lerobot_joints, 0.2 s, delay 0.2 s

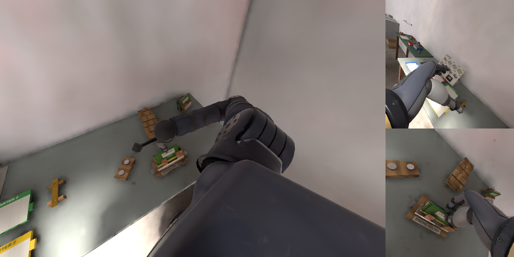R joints 24 59 -49 138 30 -98 84, 367 -246 945, -19 5 -98, 90 -39 -19, 1, tips 15 38 124, 23 54 125, 6 53 125, -10 42 56, -22 42 51. L joints 2 38 69 141 79 -92 66, 360 400 1288, 66 -62 -43, -73 -66 -17, 96, tips 15 12 123, 21 -106 124, 4 -106 125, -13 -107 122, -28 -104 102. Torso joints 785. Base. Head -57 52. Camera 91 -63 1490, 34 -52 -78, -84 -54 0
{"right_j1.pos": 24.4, "right_j2.pos": 59.1, "right_j3.pos": -48.6, "right_j4.pos": 138.2, "right_j5.pos": 30.4, "right_j6.pos": -97.9, "right_j7.pos": 84.0, "right_grip.pos": 1, "right_thumb_x.pos": 14.6, "right_thumb_y.pos": 37.6, "right_thumb_z.pos": 124.3, "right_index_x.pos": 23.3, "right_index_y.pos": 53.9, "right_index_z.pos": 125.2, "right_middle_x.pos": 6.0, "right_middle_y.pos": 53.3, "right_middle_z.pos": 125.5, "right_ring_x.pos": -10.1, "right_ring_y.pos": 42.1, "right_ring_z.pos": 56.1, "right_little_x.pos": -22.0, "right_little_y.pos": 41.9, "right_little_z.pos": 51.2, "left_j1.pos": 1.8, "left_j2.pos": 38.2, "left_j3.pos": 68.6, "left_j4.pos": 140.7, "left_j5.pos": 79.1, "left_j6.pos": -92.2, "left_j7.pos": 65.7, "left_grip.pos": 100, "left_thumb_x.pos": 15.0, "left_thumb_y.pos": 12.0, "left_thumb_z.pos": 123.1, "left_index_x.pos": 21.1, "left_index_y.pos": -105.6, "left_index_z.pos": 124.2, "left_middle_x.pos": 4.0, "left_middle_y.pos": -106.2, "left_middle_z.pos": 125.3, "left_ring_x.pos": -12.6, "left_ring_y.pos": -106.9, "left_ring_z.pos": 121.5, "left_little_x.pos": -28.2, "left_little_y.pos": -104.4, "left_little_z.pos": 102.2, "t1.pos": 785.0, "forward.pos": 0.0, "left.pos": 0.0, "turn_left.pos": 0.0, "pan.pos": -57.2, "tilt.pos": 51.7}

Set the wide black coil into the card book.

{"right_j1.pos": 25.5, "right_j2.pos": 59.3, "right_j3.pos": -47.6, "right_j4.pos": 138.5, "right_j5.pos": 32.2, "right_j6.pos": -98.9, "right_j7.pos": 83.6, "right_grip.pos": 39, "right_thumb_x.pos": 14.6, "right_thumb_y.pos": 16.6, "right_thumb_z.pos": 124.2, "right_index_x.pos": 23.5, "right_index_y.pos": 72.0, "right_index_z.pos": 125.0, "right_middle_x.pos": 6.2, "right_middle_y.pos": 75.4, "right_middle_z.pos": 125.4, "right_ring_x.pos": -10.0, "right_ring_y.pos": 41.0, "right_ring_z.pos": 62.0, "right_little_x.pos": -22.0, "right_little_y.pos": 41.0, "right_little_z.pos": 54.2, "left_j1.pos": 1.8, "left_j2.pos": 38.2, "left_j3.pos": 68.7, "left_j4.pos": 140.7, "left_j5.pos": 79.2, "left_j6.pos": -92.2, "left_j7.pos": 65.7, "left_grip.pos": 100, "left_thumb_x.pos": 15.0, "left_thumb_y.pos": 12.0, "left_thumb_z.pos": 123.1, "left_index_x.pos": 21.1, "left_index_y.pos": -105.6, "left_index_z.pos": 124.2, "left_middle_x.pos": 4.0, "left_middle_y.pos": -106.2, "left_middle_z.pos": 125.3, "left_ring_x.pos": -12.6, "left_ring_y.pos": -106.9, "left_ring_z.pos": 121.5, "left_little_x.pos": -28.2, "left_little_y.pos": -104.3, "left_little_z.pos": 102.2, "t1.pos": 785.0, "forward.pos": 0.0, "left.pos": 0.0, "turn_left.pos": 0.0, "pan.pos": -57.1, "tilt.pos": 51.6}
